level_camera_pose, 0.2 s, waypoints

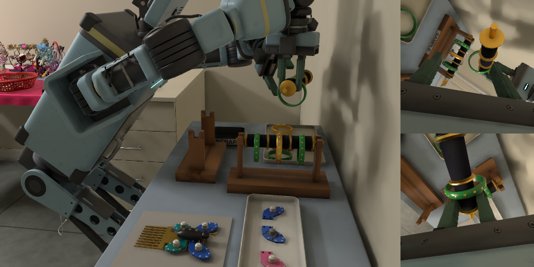R 207 198 910, 0 100 0, 87 0 -49, 29. L 216 210 1047, 22 50 -84, 24 -86 -45, 83. Base. Camera 431, -1 33 95, 100 2 0
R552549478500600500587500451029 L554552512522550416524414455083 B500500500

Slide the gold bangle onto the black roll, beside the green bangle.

R552549478500600500587500451018 L556565532525552418469424442083
